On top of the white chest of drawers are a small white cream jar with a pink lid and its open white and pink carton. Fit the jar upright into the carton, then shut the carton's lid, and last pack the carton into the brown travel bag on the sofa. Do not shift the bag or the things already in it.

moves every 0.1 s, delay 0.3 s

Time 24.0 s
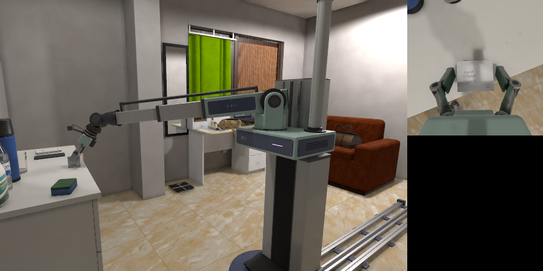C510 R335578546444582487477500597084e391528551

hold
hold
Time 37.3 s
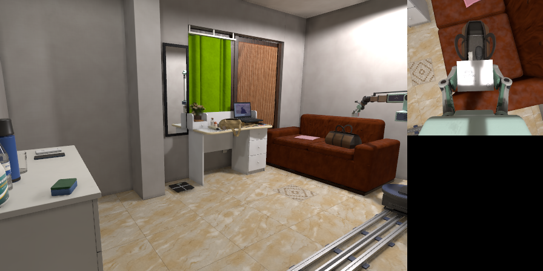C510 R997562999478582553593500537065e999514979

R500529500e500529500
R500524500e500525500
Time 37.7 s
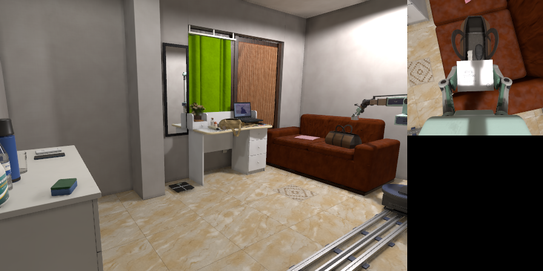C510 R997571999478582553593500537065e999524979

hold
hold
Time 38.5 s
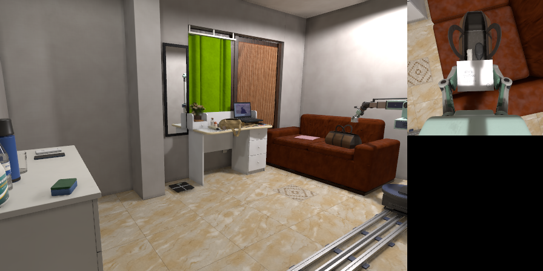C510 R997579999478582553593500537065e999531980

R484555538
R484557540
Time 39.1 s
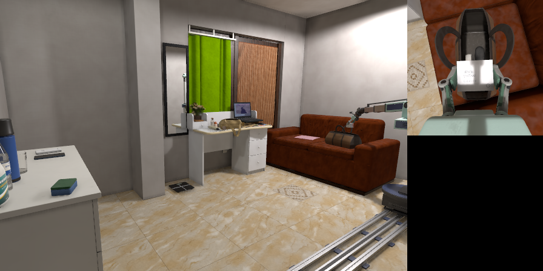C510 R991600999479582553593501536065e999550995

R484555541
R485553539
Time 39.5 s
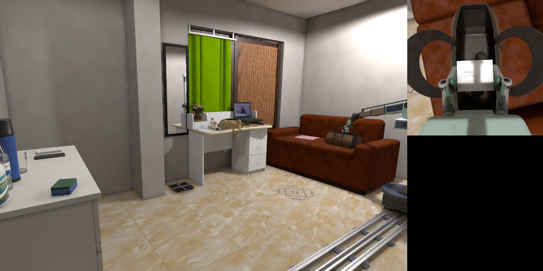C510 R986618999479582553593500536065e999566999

R486542536
R486537536
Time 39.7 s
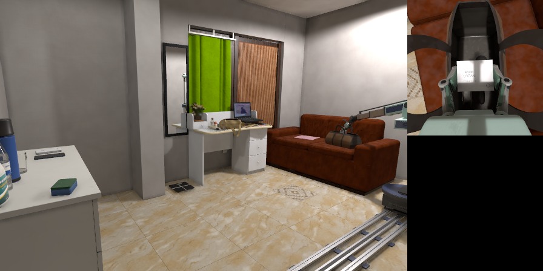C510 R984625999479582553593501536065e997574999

R485531538
R485524539
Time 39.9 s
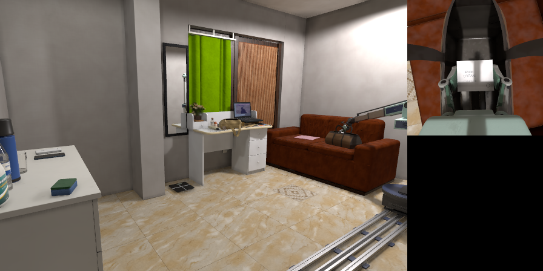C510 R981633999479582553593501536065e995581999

R485521539
R487522534
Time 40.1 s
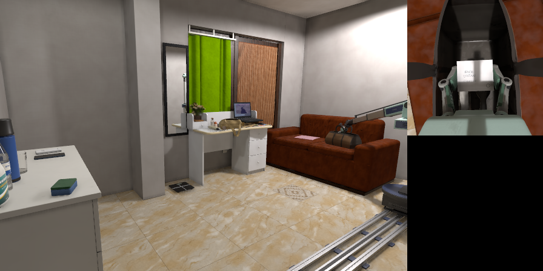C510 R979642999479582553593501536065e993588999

R489525528
R492528518
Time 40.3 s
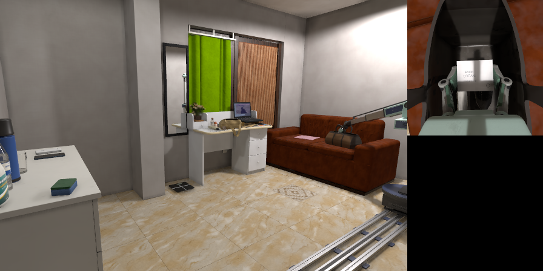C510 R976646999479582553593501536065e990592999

R496530510
R498529504
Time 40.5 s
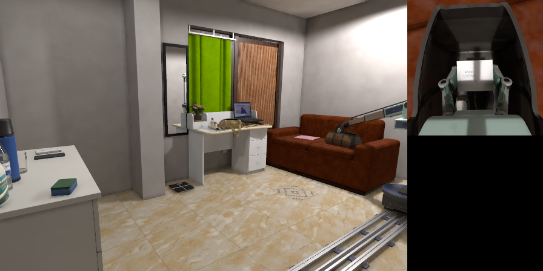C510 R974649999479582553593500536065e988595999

R500527501
R500522500
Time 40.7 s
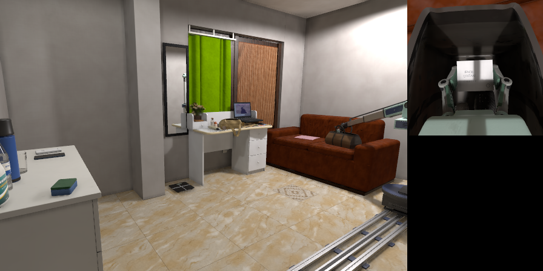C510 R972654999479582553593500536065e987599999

R500517500
hold
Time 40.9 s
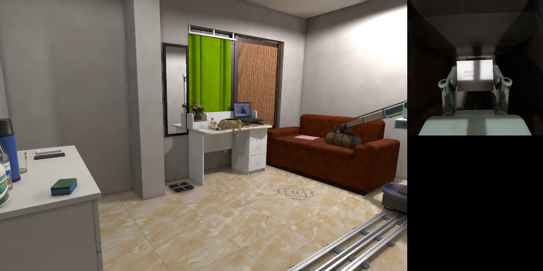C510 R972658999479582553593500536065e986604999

R500505500
hold
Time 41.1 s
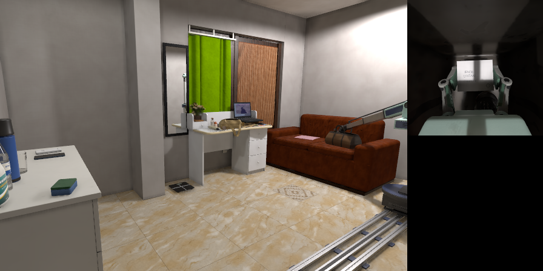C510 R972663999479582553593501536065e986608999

hold
hold
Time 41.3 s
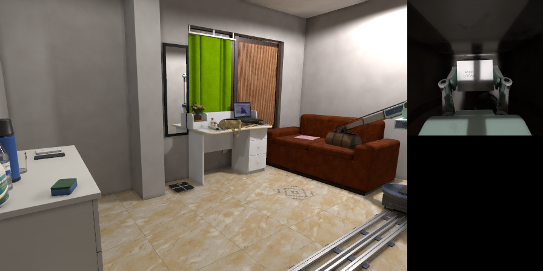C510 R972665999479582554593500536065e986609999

R501503500499500499510
hold
hold
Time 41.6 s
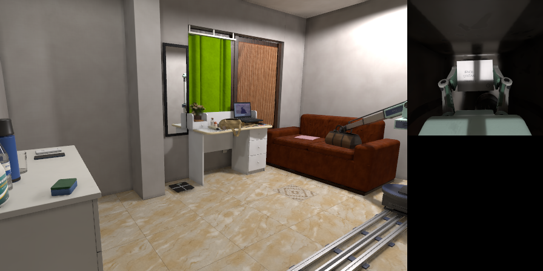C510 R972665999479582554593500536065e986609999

hold
R501494499
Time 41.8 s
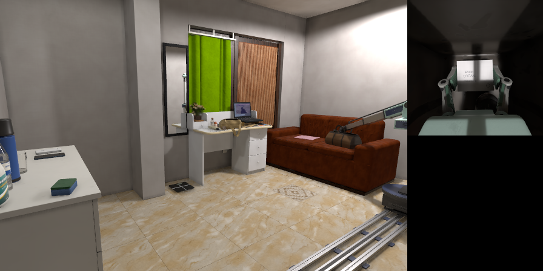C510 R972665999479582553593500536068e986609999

R501485498
R503473495
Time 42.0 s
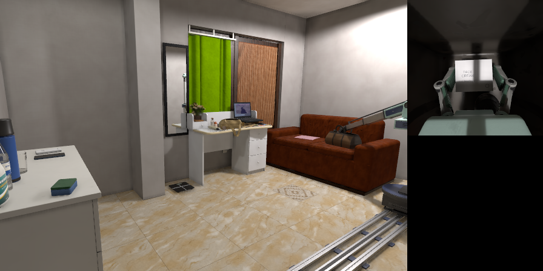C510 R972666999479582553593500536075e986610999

R504463491
R508459483
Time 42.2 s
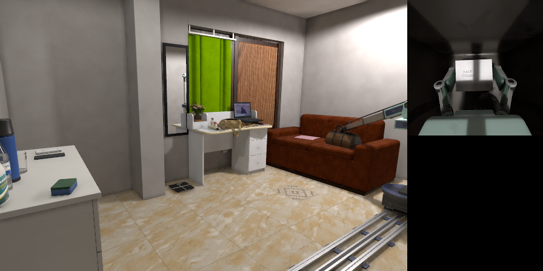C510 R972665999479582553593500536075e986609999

R511461473
R514462464500500500486
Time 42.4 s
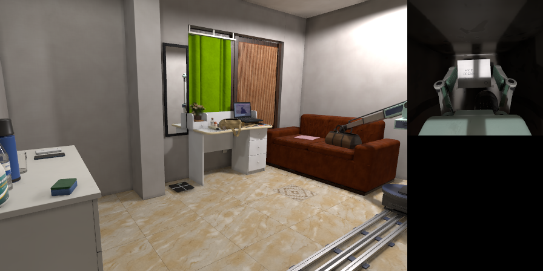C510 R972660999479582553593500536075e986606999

R515463459
R516461457
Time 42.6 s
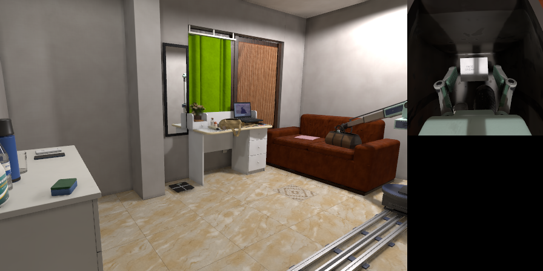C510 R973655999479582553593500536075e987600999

R516458458
R516452459
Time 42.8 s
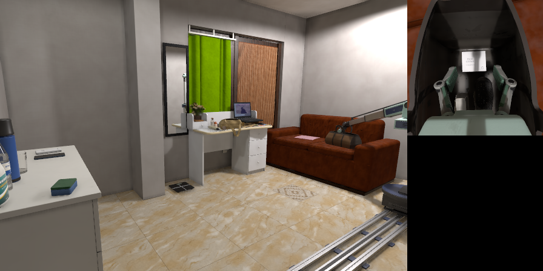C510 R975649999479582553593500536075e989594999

R516446460
R515443461
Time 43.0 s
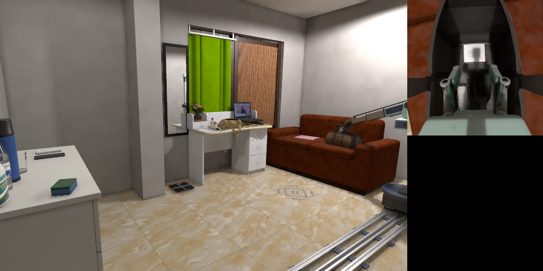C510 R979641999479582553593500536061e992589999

R515441463
R514440464
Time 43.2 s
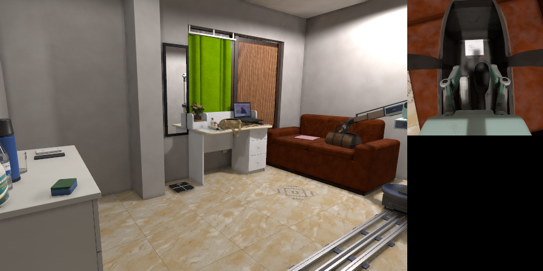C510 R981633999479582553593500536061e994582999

R513439466
R512442468500500500519
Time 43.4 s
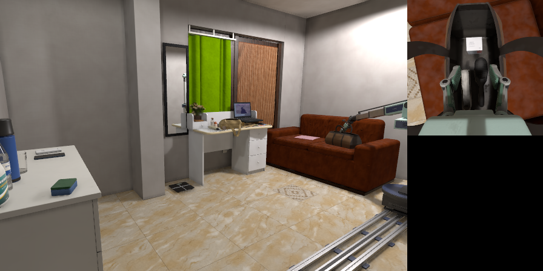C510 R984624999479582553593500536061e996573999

R511447472
R509457477
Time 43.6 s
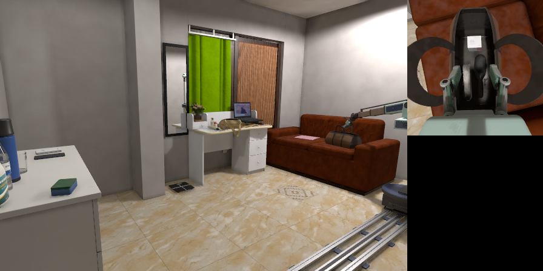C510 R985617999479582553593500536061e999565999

R507468483
R504479489
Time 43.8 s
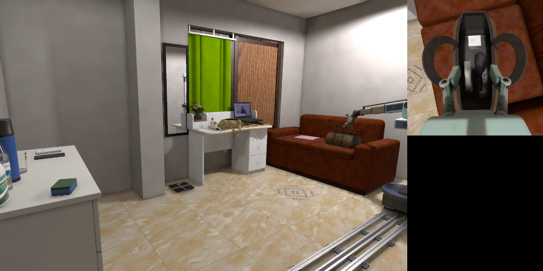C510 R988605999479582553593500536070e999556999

R502489495
hold
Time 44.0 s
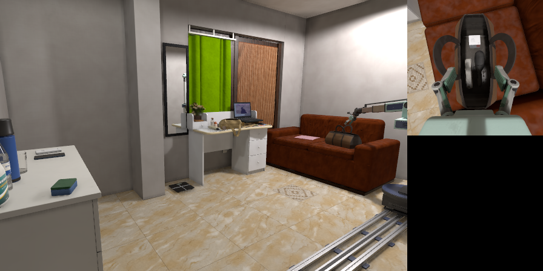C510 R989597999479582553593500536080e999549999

hold
hold
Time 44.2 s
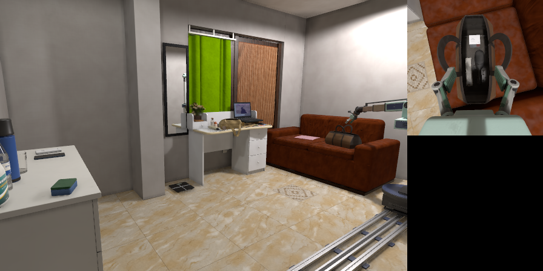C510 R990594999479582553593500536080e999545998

hold
hold
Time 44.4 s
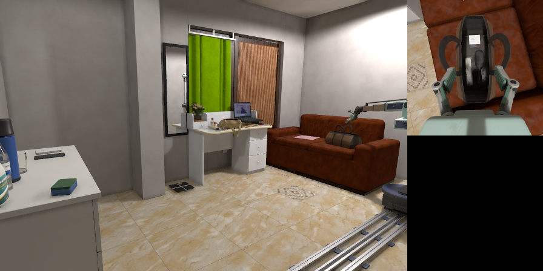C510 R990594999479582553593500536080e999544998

hold
hold
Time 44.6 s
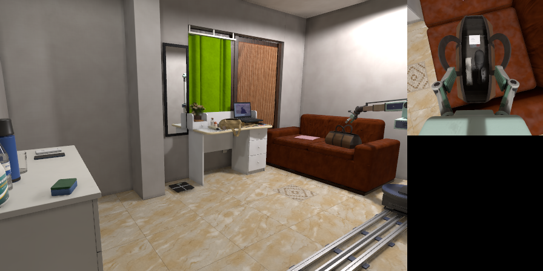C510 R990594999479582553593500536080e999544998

hold
hold
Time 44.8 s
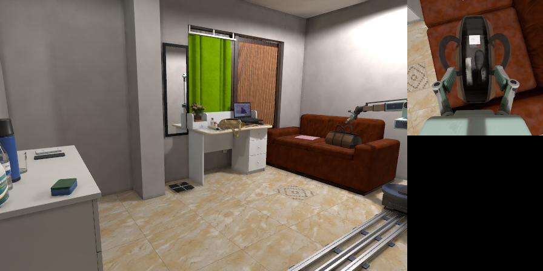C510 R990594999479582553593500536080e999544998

hold
hold
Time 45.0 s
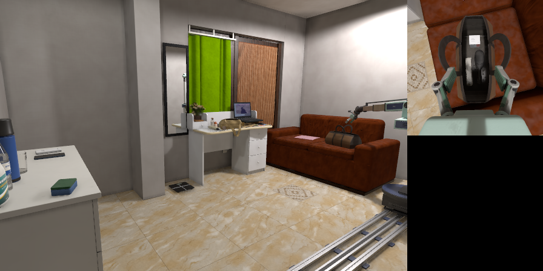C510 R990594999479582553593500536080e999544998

done
